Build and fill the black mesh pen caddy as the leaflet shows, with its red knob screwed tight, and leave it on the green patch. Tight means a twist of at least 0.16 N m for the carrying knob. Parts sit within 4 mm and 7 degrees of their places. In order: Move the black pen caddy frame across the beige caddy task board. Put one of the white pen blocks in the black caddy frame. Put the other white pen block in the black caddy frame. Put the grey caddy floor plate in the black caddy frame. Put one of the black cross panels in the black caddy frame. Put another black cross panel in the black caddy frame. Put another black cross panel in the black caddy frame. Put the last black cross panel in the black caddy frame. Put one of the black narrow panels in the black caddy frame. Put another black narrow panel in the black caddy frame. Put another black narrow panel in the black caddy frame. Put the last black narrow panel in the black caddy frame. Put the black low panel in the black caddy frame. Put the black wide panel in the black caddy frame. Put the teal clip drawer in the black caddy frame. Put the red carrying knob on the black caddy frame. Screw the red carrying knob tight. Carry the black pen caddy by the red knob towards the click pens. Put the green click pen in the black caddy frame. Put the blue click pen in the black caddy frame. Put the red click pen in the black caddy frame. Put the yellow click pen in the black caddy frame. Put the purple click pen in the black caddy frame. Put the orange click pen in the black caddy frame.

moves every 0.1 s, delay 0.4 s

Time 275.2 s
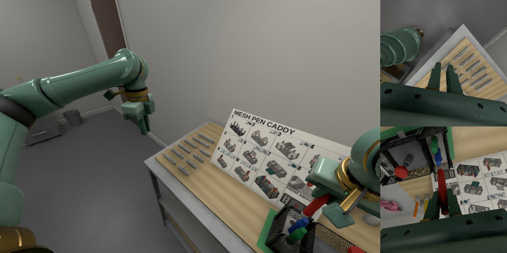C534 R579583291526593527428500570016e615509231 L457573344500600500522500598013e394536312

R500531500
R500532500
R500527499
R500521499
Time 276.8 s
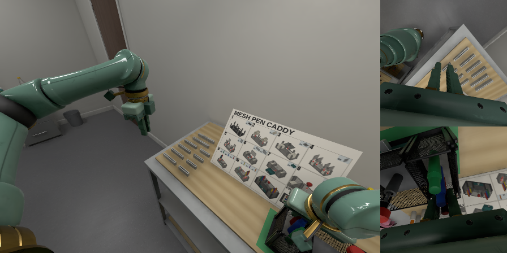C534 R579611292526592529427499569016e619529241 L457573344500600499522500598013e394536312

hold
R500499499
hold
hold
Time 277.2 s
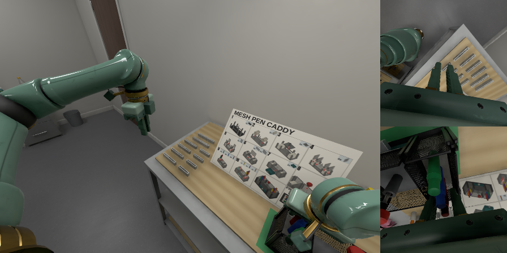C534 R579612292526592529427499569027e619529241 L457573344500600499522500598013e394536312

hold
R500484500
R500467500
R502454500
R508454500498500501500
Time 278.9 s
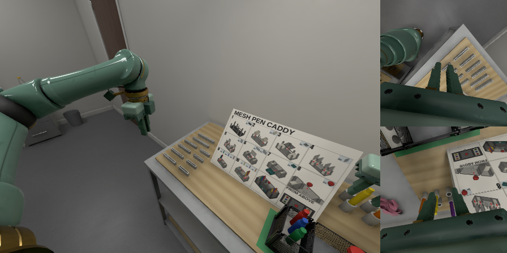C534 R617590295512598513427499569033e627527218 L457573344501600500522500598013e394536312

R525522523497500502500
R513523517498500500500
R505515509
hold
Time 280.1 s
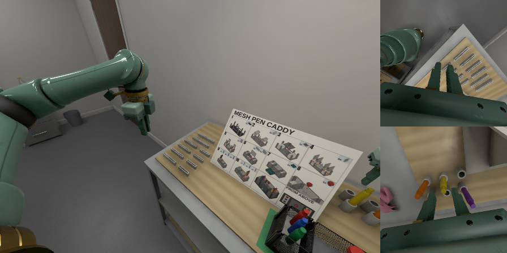C534 R646600307500600501427500569033e621537240 L457573344500600500522500598013e394536312

R500513500
R500506500
hold
R500500499
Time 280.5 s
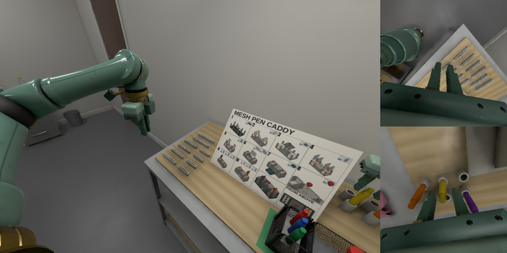C534 R645609308501600501427500569033e622541240 L457573344500600499522500598013e394536312

Re500497501
R500500499500500500467
hold
hold
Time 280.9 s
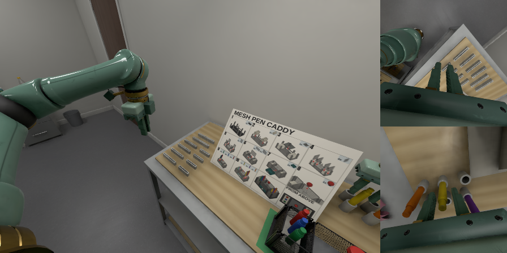C534 R645613308501600502427500569033e621543240 L457573344500600500522500598013e394536312

hold
hold
hold
R500486500
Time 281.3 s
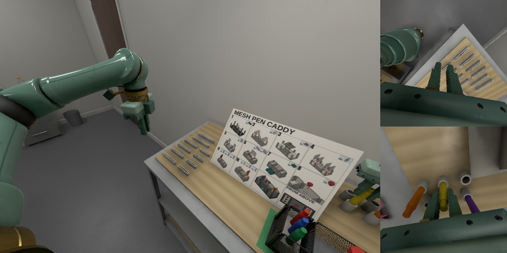C534 R645613307501600502427500569016e621542240 L457573344500600500522500598013e394536312

R500472500
R499464499
R498463498
R493463490
R486465481
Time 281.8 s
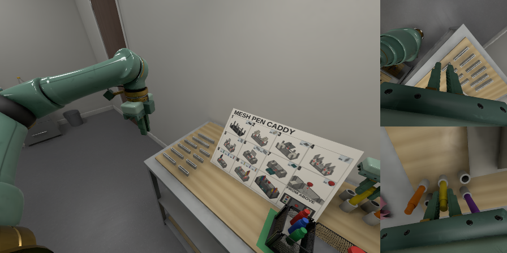C534 R646609307501600502427500569016e621541240 L457573344500600499522500598013e394536312

R479473469499500500500e509479464
R473481461
R470486457
R469486457
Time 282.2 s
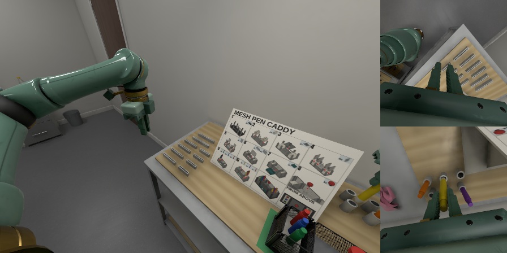C534 R642592304502600502427500569016e623532232 L457573344500600499522501598013e394536312

R469486457
R469487457498500502500
R469487457
R469487457
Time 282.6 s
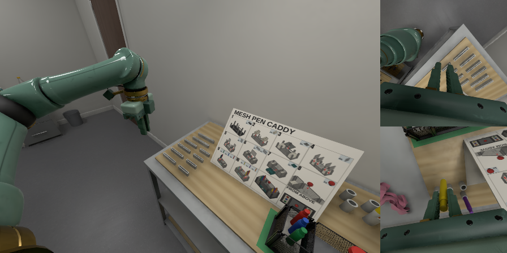C534 R632586289502600502427500569016e627527219 L457572344500600499522500598013e394536312

R469486457
R469488457
R469495458
R472504461
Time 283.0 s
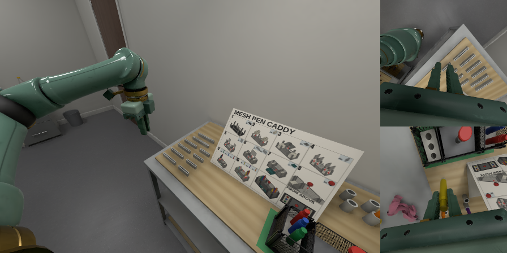C534 R618579270501600502427500569016e628529198 L457572344500600499522500598013e394536312

R480515471
R488520483
R494515493
hold
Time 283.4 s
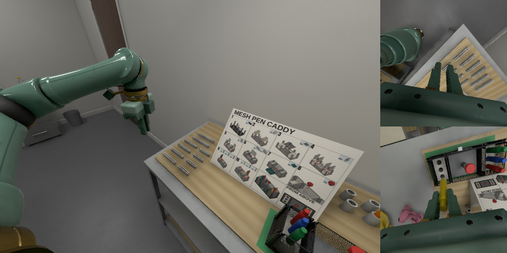C534 R605577253501600502427499569016e628537185 L457572344501600499522500598013e394536312

hold
hold
R499506498
R499514496
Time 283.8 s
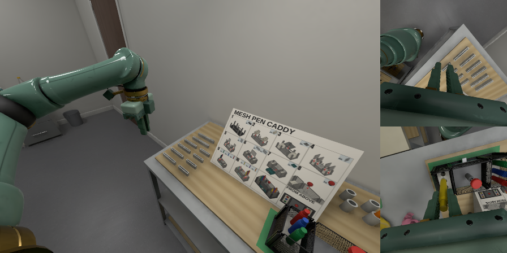C534 R602583248500600501427500569016e627541182 L457572344500600499522500598013e394536312

R499523496501500500500
R500528498
R500528500
R500523500
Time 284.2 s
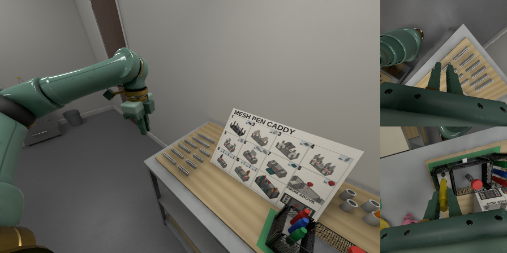C534 R602585248500600501427500569016e627542182 L457572344500600500522500598013e394536312

R499519500
R499519500
R500524500
R500528500
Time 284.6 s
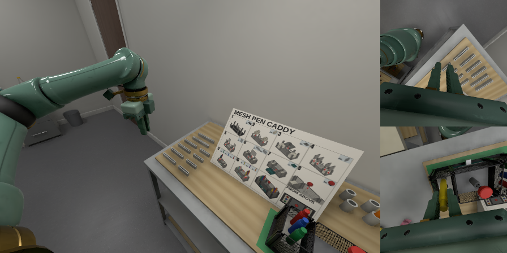C534 R602596248500600501427500569016e627546179 L457572344500600500522500598013e394536312

R500523499
R499514499
R499506499
hold
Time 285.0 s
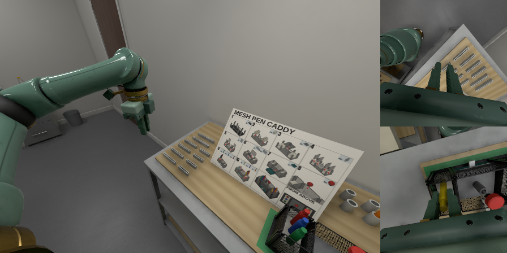C534 R602606248501600501427500569016e627547179 L457572344500600500522500598013e394536312

R500502500
hold
R500503500500500500511
hold
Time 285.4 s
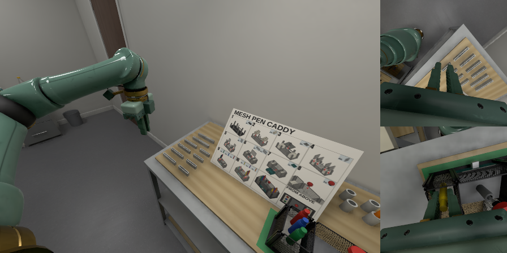C534 R602611248501600502427500569016e627548180 L457572344501600500522500598013e394536312

R500502500
hold
hold
hold
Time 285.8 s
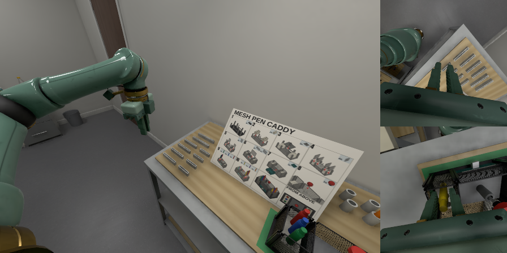C534 R602611248501600501427500569027e627547180 L457572344500600500522500598013e394536312

hold
R500484500
R500467500
R502456503
R506455508500499500500
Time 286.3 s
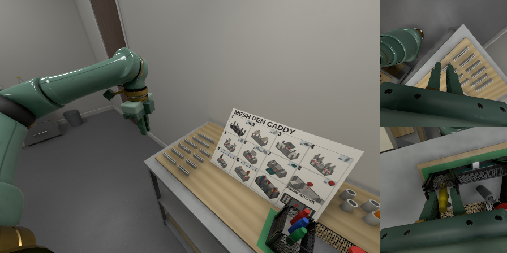C534 R602611248501600501427500569027e627548180 L457572344500600500522500598013e394536312

R517471523501497499500
R527490537502496498506
R533501544502496498500
R534502545503495498500e505488533
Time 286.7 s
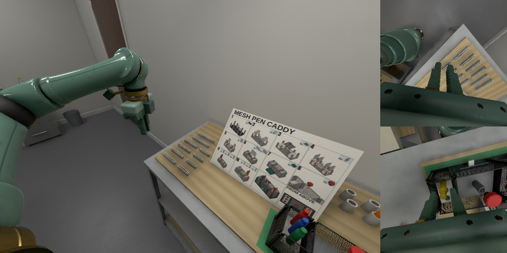C534 R603598249501600502427499569027e627545180 L457572344500600500522500598013e394536312

R533502545504495498500
R533502545504495498500
R534501546504496497500
R534502546504496497500
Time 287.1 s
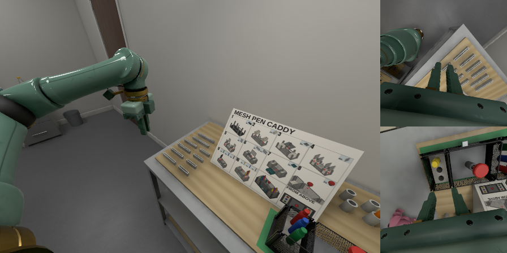C534 R614593263503600504424500565033e629538193 L457572344500600500522500598013e394536312

R534502545504495497500
R533502545504495497500
R533502546504495497500
R533502546504496497500
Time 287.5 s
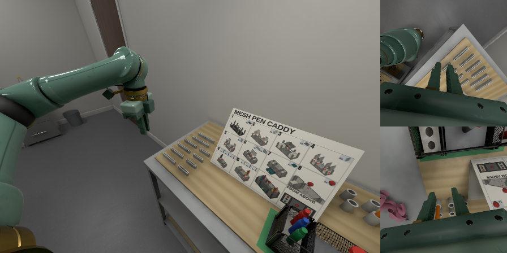C534 R628594282505600508420499559033e630535208 L457572344500600500522500598013e394536312

R532501547504496497500
R527501548504495497500
R511502549504496497500e477506551
R494502547503497497500
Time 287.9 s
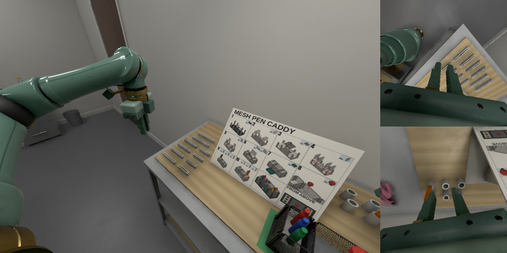C534 R642595301507599513415499553033e627535225 L457572344500600500522500598013e394536312

R483505535
R482510519
R489508507
R496503502501500500500
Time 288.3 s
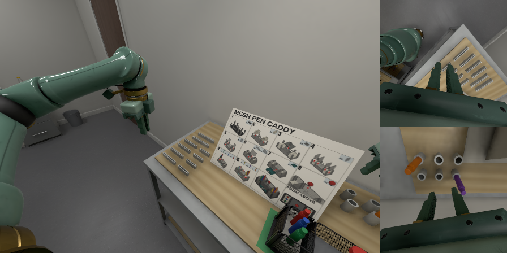C534 R650596318508598516413499549033e620538241 L457572344500600500522500598013e394536312

hold
hold
R501510499501500500500
R502520499502500500500
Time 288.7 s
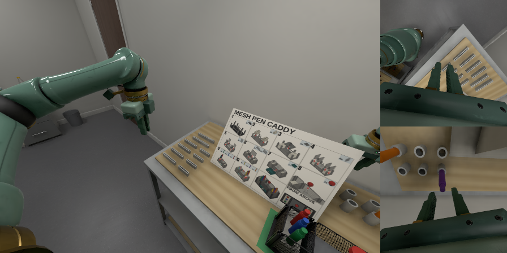C534 R644599328510598518412500548033e615540250 L457572344500600500522500598013e394536312

R502525499
R500524500
R499519500
R499513500
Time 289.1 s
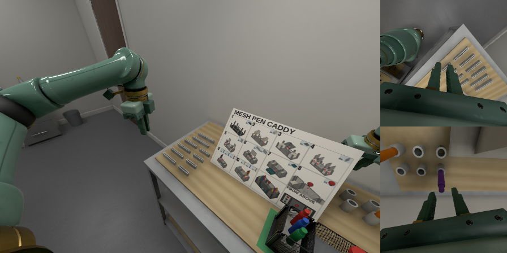C534 R644600328510598519412500548033e615541250 L457572344500600500522500598013e394536312

R500507499
hold
hold
R500499500500500499467
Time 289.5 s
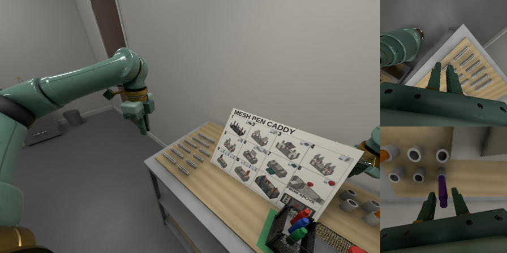C534 R645610328510598520412499547033e615546250 L457572344500600499522500598013e394536312

hold
R500499499500500500500
R500499499
hold
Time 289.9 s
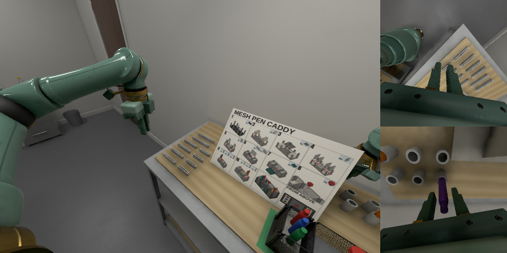C534 R645612328510597520412499547033e615547250 L457572344500600500522500598013e394536312

hold
R499486500
R500472500
R500464499
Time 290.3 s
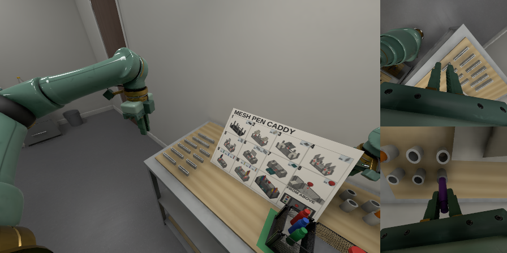C534 R645612328511597520412500548016e615547250 L457572344500600499522500598013e394536312

R500462497e501479497
R503459491e504476490
R505458482
R501466468
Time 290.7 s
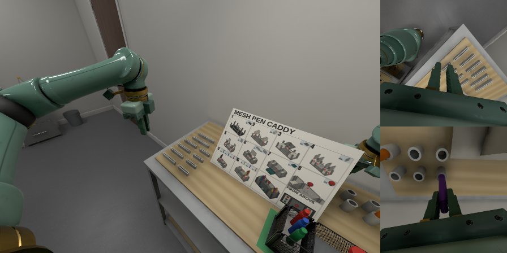C534 R645607328511597520412500547016e616545249 L457572344500600499522500598013e394536312

R495476457
R485486453
R477493453
R472496453498500501500
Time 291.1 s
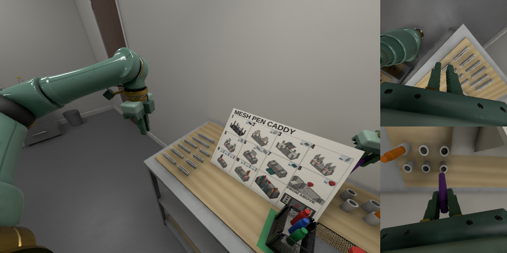C534 R646590325511597520412500548016e618535244 L457572344500600499522500598013e394536312

R472497453
R472497453
R472497453e503502459
R472496453
